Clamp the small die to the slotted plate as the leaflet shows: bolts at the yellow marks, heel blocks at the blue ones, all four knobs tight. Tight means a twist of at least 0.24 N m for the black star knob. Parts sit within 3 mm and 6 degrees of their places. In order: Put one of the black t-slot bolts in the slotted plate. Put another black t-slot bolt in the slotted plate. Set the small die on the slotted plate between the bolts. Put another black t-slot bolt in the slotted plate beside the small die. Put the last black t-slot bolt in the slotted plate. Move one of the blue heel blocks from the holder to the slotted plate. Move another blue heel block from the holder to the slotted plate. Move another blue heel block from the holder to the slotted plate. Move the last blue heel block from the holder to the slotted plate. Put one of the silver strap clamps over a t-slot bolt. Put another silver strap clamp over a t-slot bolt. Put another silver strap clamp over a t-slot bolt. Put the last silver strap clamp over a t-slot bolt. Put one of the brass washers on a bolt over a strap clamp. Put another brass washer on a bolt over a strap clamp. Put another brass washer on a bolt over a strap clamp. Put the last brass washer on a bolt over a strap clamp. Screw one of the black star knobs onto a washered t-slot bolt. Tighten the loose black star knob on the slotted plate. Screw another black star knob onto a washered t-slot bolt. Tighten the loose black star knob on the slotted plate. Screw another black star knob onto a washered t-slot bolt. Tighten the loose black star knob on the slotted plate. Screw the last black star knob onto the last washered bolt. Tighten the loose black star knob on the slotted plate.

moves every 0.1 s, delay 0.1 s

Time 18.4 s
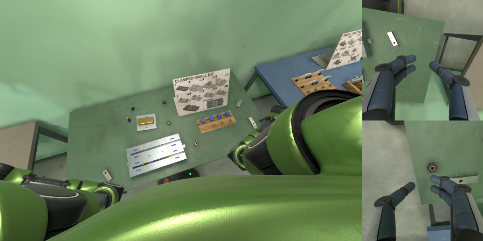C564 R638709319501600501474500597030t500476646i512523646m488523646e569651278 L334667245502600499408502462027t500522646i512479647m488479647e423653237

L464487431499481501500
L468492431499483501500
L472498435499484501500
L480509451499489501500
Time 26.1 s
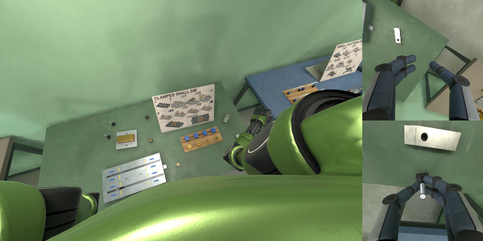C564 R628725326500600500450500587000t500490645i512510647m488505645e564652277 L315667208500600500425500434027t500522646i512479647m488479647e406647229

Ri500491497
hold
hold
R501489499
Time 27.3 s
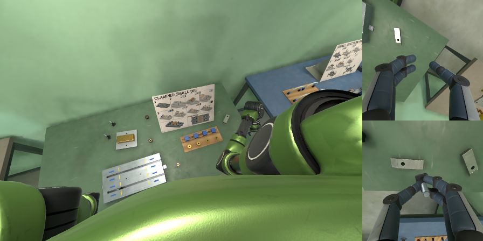C564 R606710333505599510456493589000t500492644i512510647m488503644e555654269 L315667208500600499425500434027t500522646i512479647m488479647e406647229

R427501509520513501500
R427502505521521507500
R426502502521529512500
R426501499517538518500t500505499i500490496
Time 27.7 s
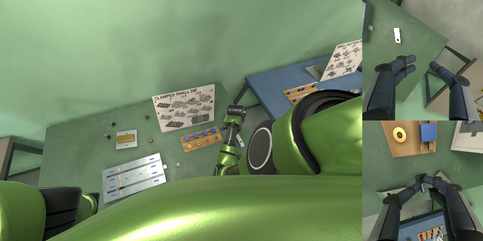C564 R580710337508594532472471592000t500492644i512510647m488503644e548654254 L315667208500600499425500434027t500522646i512479647m488479647e406647229

R426501497511544522500
R426501495502548525500
R426501493493549525500
R427500491484545522500
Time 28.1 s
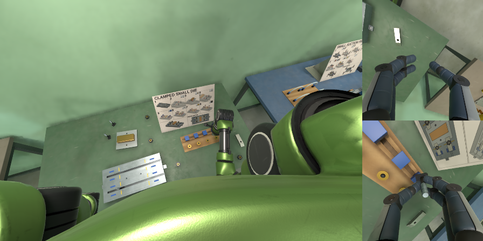C564 R553711337506592539530461587000t500491645i512510647m488503644e548653245 L315667208500600500425500434027t500522646i512479647m488479647e406647229

R427500488478540517500
R427500486476533511500
R427501482477528505500
R429501478484526503500
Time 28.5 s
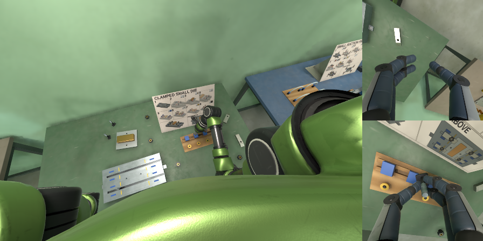C564 R524711331503599510575491566000t500491645i512510647m488503644e551654252 L315667208500600499425500434027t500522646i512479647m488479647e406647229

R430501472492527502500
R433501466497527502500
R436500460499524501500
R440500455500520501500
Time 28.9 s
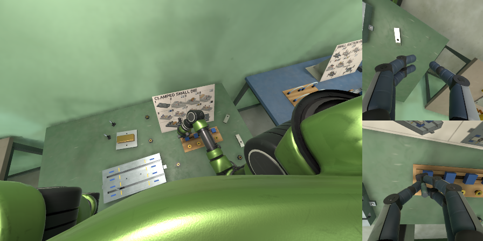C564 R503711322505600502590495543000t500491645i512510647m488503644e554654252 L315667208500600499425500434027t500522646i512479647m488479647e406647229

R444501450501515501500t500506497i500489495m500498500
R450502444500510502500
R456502440500506502500
R464506439
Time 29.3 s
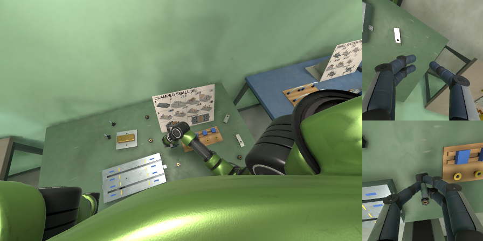C564 R483712304506600501596494527000t500491645i512510647m488502644e560654250 L315667208500600500425500434027t500522646i512479647m488479647e406647229

R470512443
R480519458500503501500
R489522475500504501500
R496517490
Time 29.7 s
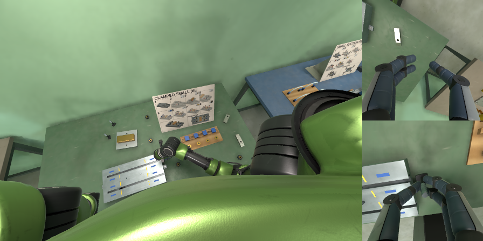C564 R473716287505600502597494524000t500491645i512510647m488502644e565653253 L315667208500600500425500434027t500522646i512479647m488479647e406647229

hold
hold
hold
R501500499
R501500499500501501500
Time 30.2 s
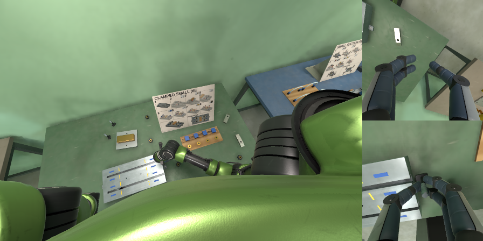C564 R472719285505600502597495522000t500491645i512510647m488502644e566653254 L315667208500600500425500434027t500522646i512479647m488479647e406647229

R498501499502502500500
R495501500504504500500
R493501499
R494500499
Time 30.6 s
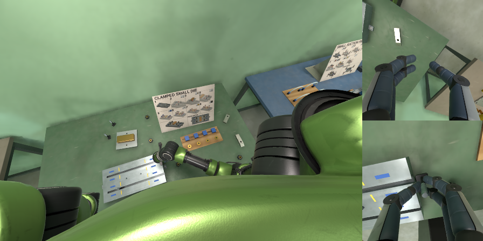C564 R471720285505600504598495519000t500491645i512510647m488502644e565653254 L315667208500600500425500434027t500522646i512479647m488479647e406647229

R495499498
R494499497
R494499497
R495499498
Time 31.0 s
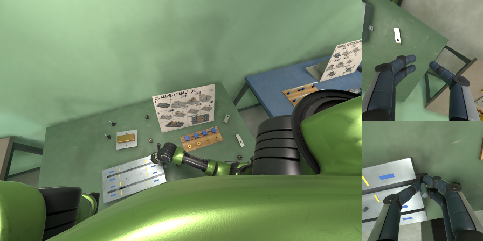C564 R469720284505600505598494518000t500491645i512510647m488502644e564653255 L315667208500600500425500434027t500522646i512479647m488479647e406647229

hold
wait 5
R502500500
hold
hold
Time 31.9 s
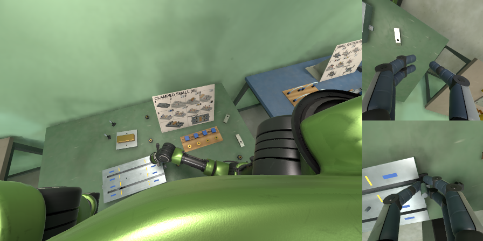C564 R467720284505600505598494519000t500491645i512510647m488502644e563654256 L315667208500600500425500434027t500522646i512479647m488479647e407647229

hold
R498500499
R494500498
R489500496
R485500494
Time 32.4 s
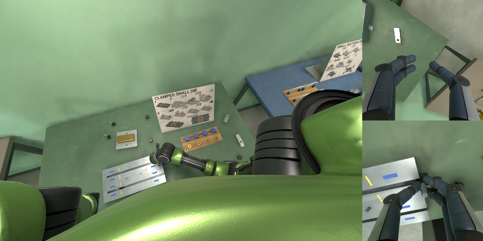C564 R467720284505600505598494519000t500491645i512510647m488502644e562654256 L315667208500600500425500434027t500522646i512479647m488479647e406647229

R478500492
R471500490
R463500488
R457500486t500505498i500489495
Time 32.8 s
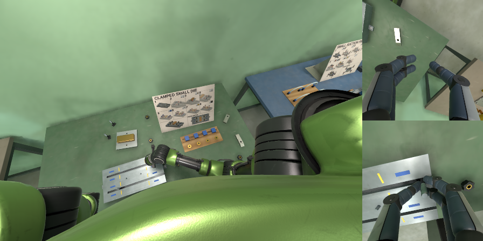C564 R459720282505600505598494518000t500491645i512510647m488502644e557654259 L315667208500600500425500434027t500522646i512479647m488479647e406647229

R454500485
R453500485
R453500485
R453500484
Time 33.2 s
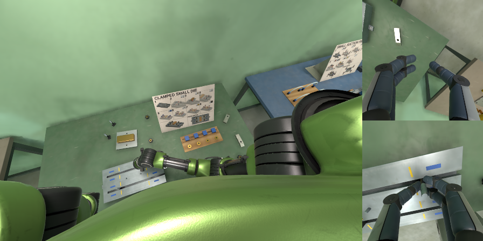C564 R443720277505600505598494519000t500491645i512510647m488502644e542654262 L315667208500600500425500434027t500522646i512479647m488479647e407647229

R453500484
R453500485
R453500485
R453500485
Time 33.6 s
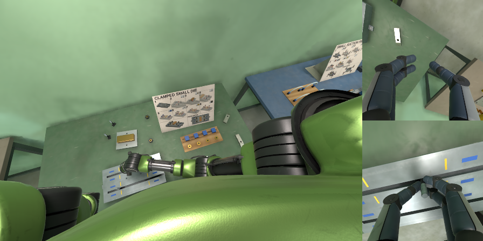C564 R426720272505600505598494518000t500492645i512510647m488502644e526652263 L316667208500600500425500434027t500522646i512479647m488479647e407647229

R453500484
R454500485
R460500487
R468500490
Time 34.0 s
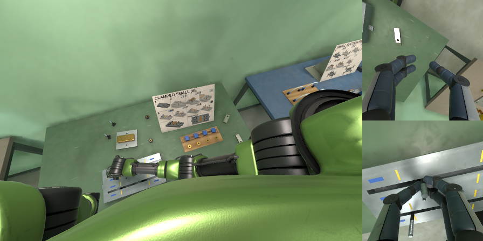C564 R409720266505600505598494518000t500492645i512510647m488502644e508645263 L316667208500600500425500434027t500522646i512479647m488479647e407647229

R481500493
hold
hold
hold
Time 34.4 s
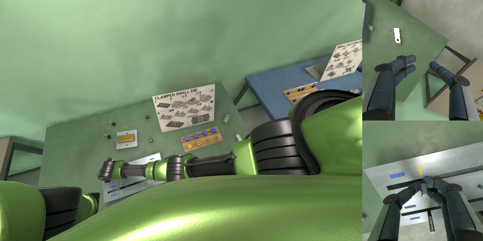C564 R401720264505600505598494519000t500492645i512510647m488502644e499639262 L316667208500600500425500434027t500522646i512479647m488479647e407647229

Rt500503499i500491496
R501500500t500501500i500497499m500499500
Rt500499500i500501500m500501500
Rt500498500i500502500m500503500
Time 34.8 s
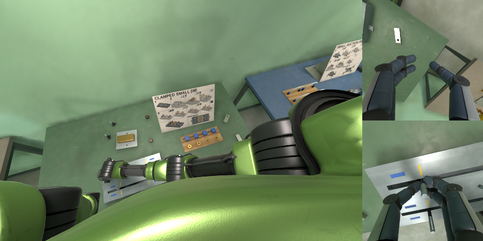C564 R400720263505600505598494519000t500491645i512510647m488502644e498639262 L316667208500600500425500434027t500522646i512479647m488479647e407647229

Rt500497500i500503500m500504500
Rt500495500i500504500m500505500
Rt500487500i500511499m500515501
Rt500485501i500509500m500514502
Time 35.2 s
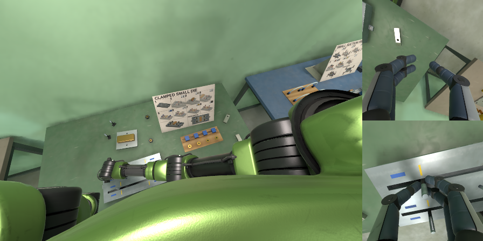C564 R401720264505600505598494519004t500488644i512514647m488506644e499639262 L316667208500600500425500434027t500522646i512479647m488479647e407647229

Rt500485501i500506500m500512502
Rt500489501m500507501
Rt500492501
hold
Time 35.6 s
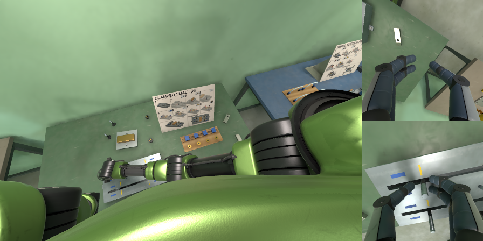C564 R400720264505600505598495519029t500474645i512521647m488519646e498639262 L316667208500600500425500434027t500522646i512479647m488479647e407647229

hold
Rt500498501
R502498500t500499501
R502489500t500500501
R502477500t500501501
R501465499t500505500
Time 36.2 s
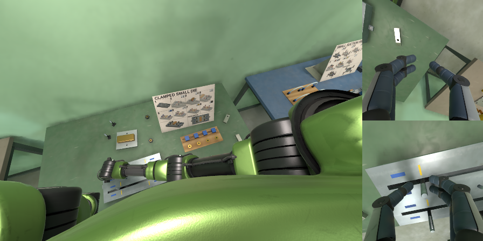C564 R401719264505600505598495519032t500472646i512521647m488521646e499640262 L316667208500600500425500434027t500522646i512479647m488479647e407647229

R503457500 L503499501t500504500i500496500m500496500
R510454504500501500500t500504499 L506501511500496500500t500512500i500488500m500487500
R521456510500502499500 L510505523500491500500t500520500i500480500m500479500
R539465519500504499500 L515509540500484500500
